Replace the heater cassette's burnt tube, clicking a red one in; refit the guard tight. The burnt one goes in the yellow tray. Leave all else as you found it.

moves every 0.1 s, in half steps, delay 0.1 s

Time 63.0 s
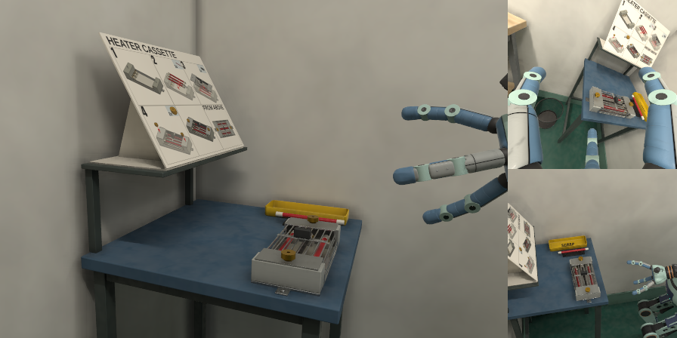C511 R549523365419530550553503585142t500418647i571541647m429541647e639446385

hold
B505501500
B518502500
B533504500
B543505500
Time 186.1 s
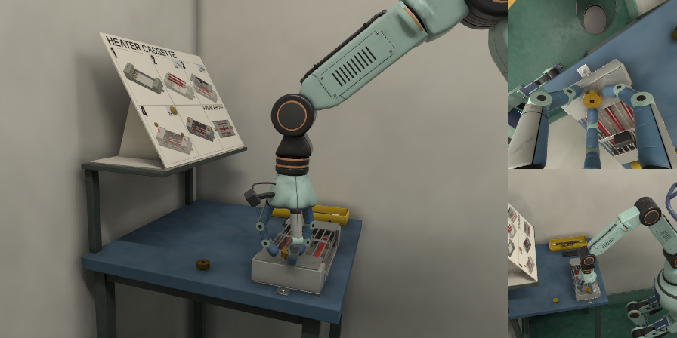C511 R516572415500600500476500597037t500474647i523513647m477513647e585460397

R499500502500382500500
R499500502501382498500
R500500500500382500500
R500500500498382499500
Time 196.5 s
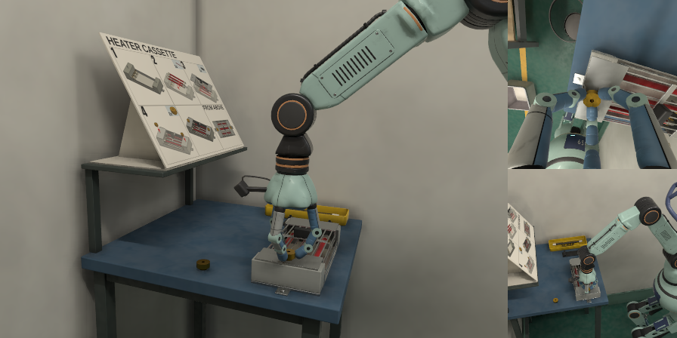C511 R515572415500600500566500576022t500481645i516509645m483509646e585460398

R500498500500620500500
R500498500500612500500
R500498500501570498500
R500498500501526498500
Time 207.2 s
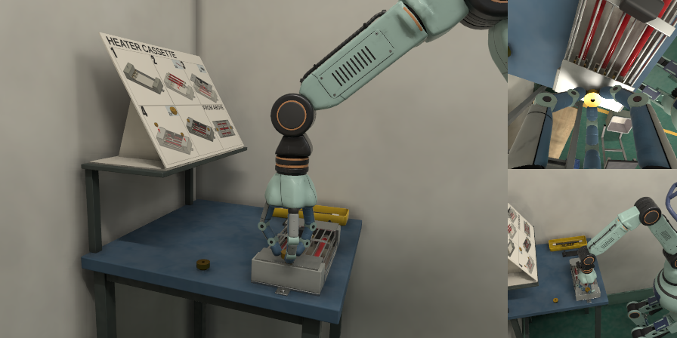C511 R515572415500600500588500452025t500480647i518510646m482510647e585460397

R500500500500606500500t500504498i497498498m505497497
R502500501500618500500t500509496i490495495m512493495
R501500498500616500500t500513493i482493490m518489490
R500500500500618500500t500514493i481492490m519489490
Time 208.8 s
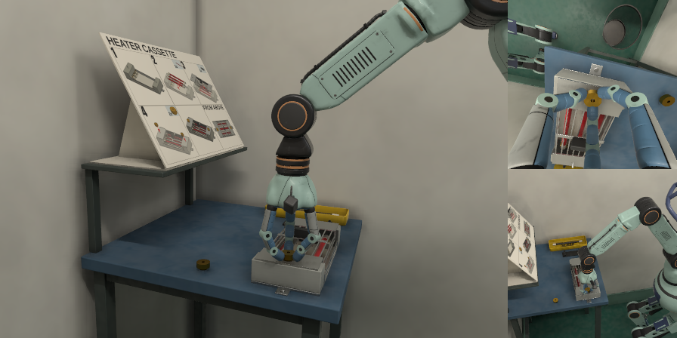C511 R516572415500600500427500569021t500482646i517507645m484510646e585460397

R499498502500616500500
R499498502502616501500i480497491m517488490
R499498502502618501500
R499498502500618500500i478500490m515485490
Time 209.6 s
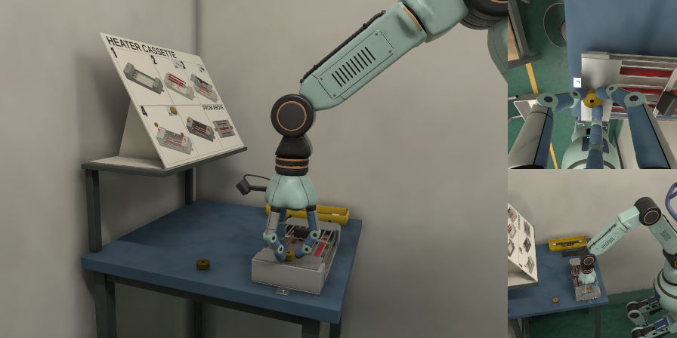C511 R515572415500600500579500562020t500482646i517504645m488516646e585460398

R503498499i479506491m508474489
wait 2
R503496499t500507497i489502497m505487496
Rt500501500i500499500m501500500
Rt500498500i502501500m499502500
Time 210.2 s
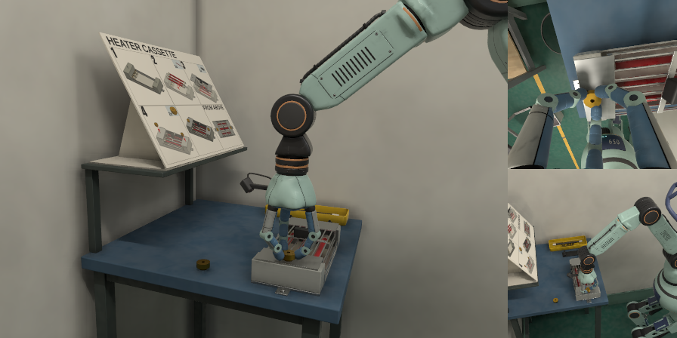C511 R515572415500600500585500553021t500482646i518503645m488515646e585460398

R500494500500498500500t500496500i503503500m496502500
R500484500500482500500t500492499i505507500m491502500
R499474502500462500500t500492500i507509501m490500500
R493466503500436500500i504508501m492498500
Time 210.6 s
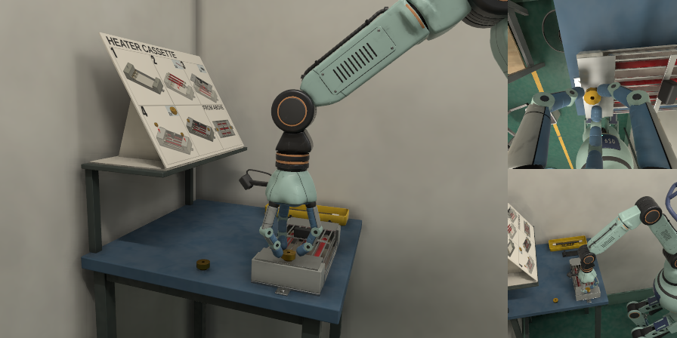C511 R515570415500600500580500560031t500476646i522506645m483517646e586459397

R484462506500416500500i501506501
R471470512500404500500i499503501m498498501
R461482515500402500500
R452494518500400500500
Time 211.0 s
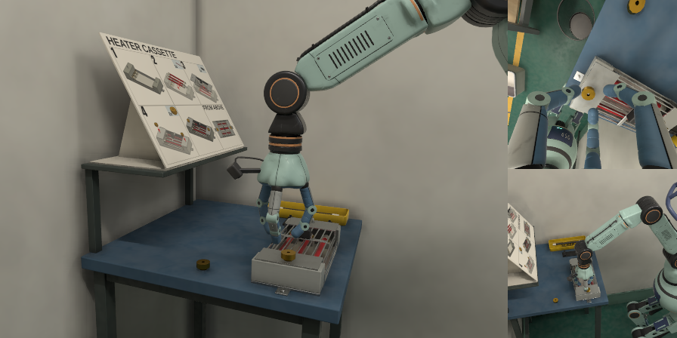C511 R511563417500600500528500596040t500472646i524513646m476515646e586459397

R445500521500398500500
R445504521500400500500
R445504521500398500500
R442506521500398500500
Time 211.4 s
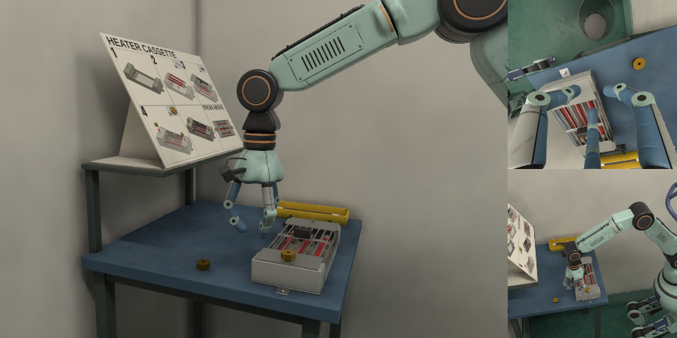C511 R499563421500600500455500589040t500472646i524513647m476515647e578465400

R442506521500400500500
R442506521500398500500
R443506520499398502500
R445510521499398502500
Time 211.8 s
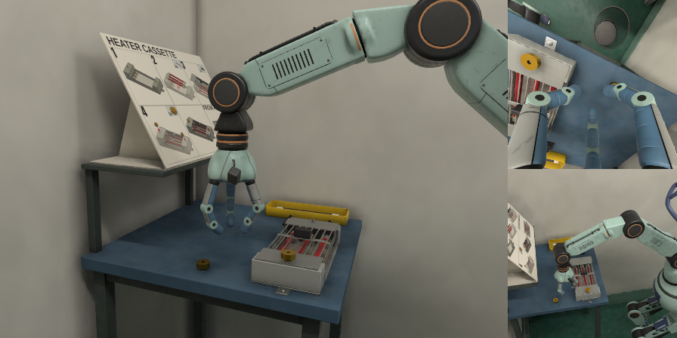C511 R487564426501600500406501534040t500472646i524513647m476515647e568475403

R448518520501400503500t500499500i501501500m499500500
R454530518502402501500
R463540511500412500500m498500500
R473542508500432500500
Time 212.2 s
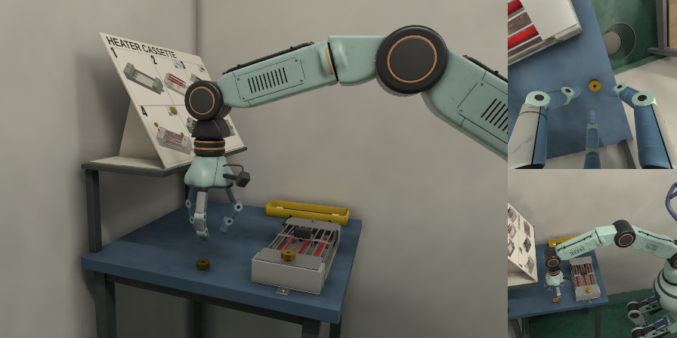C511 R476569430501600500408501462041t500471646i525514647m476515647e559487405

R487536505501454503500
R496520502501476503500
hold
hold
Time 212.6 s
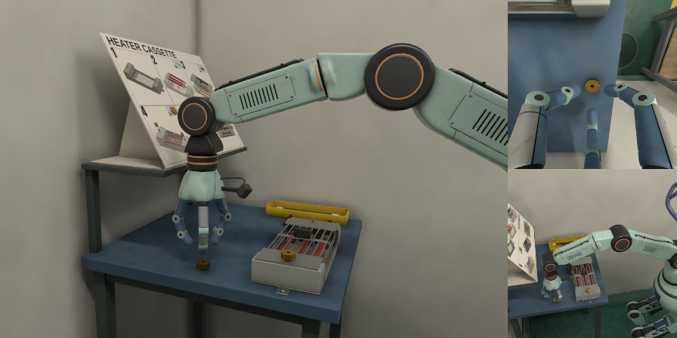C511 R474575431500600500423500436042t500471646i525514647m474515647e555493406

hold
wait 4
R499502502
hold
hold
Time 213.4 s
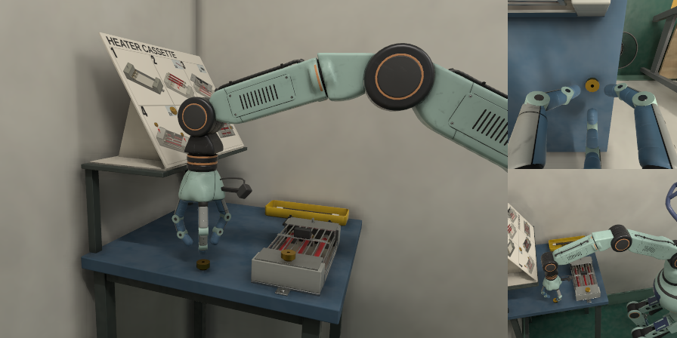C511 R473575431500600500423500437042t500471646i525514647m474515647e555493406

hold
R502514497
R504528498
R503534499
R503534499
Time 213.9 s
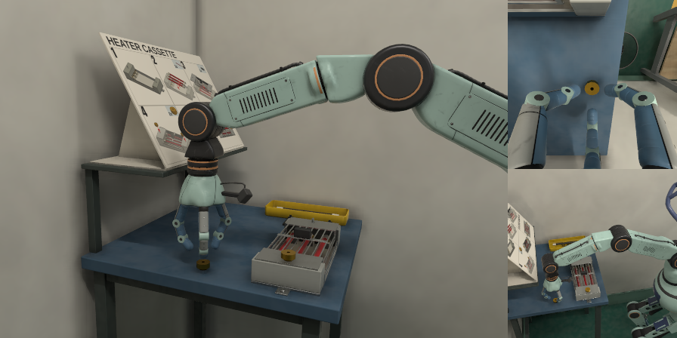C511 R474578431500600500423500437042t500471646i525514647m474515647e555494406

R501530498
R500526500
R500514500
hold
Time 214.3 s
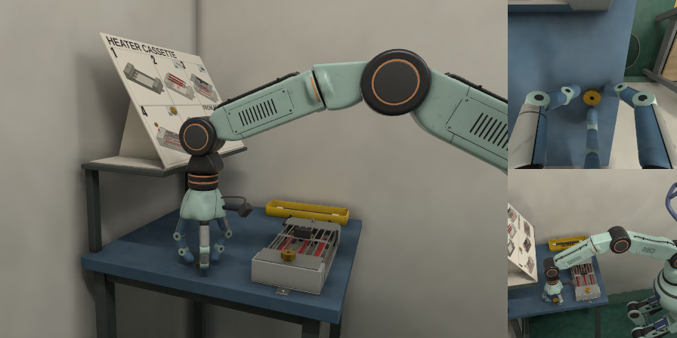C511 R474584430500600500423500437042t500471646i525514647m474515647e554496407

hold
R500500500
Rt500505500i496498500m505497500
Rt500510500
Rt500507500i496498500m505497500
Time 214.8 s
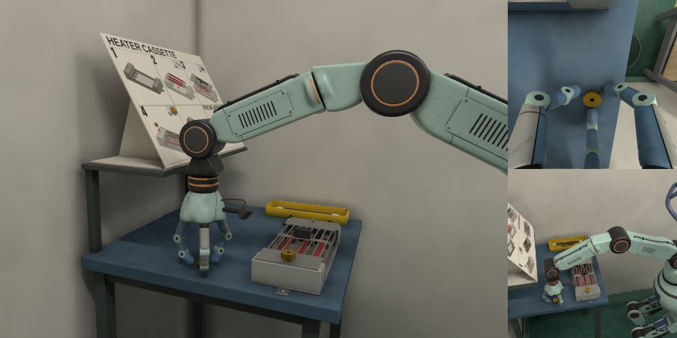C511 R474585430500600500423500437041t500472646i525514647m475514647e554496407

Rt500505500i495497500m505497499
Rt500502500m505497500
Rt500499500i498499500m502499500
Rt500503499i496498498m504498498
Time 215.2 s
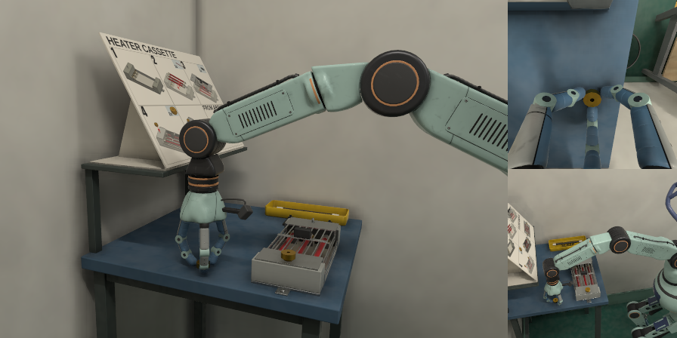C511 R474585430500600500423500437027t500479647i519511647m481511647e554496407

Rt500505498i495497497m505497497
R500498500t500503499i497499498m503498498
R500484500t500503499i497498499m503498499
R500470500t500504499
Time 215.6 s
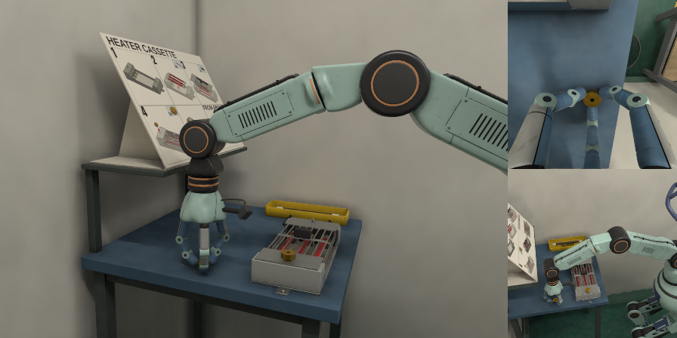C511 R474585430500600500423500437023t500480646i517510646m483510646e554496407

R500464500m504498499
R500468500
R500480500m504497498
Ri496497498
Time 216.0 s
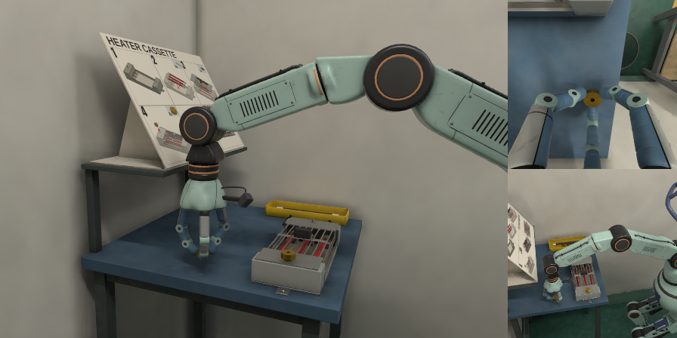C511 R474578430500600500423500437023t500481646i518510646m483510646e555493406

hold
Rm504497498
R500498500501498498500t500504498
R503482502500488500500
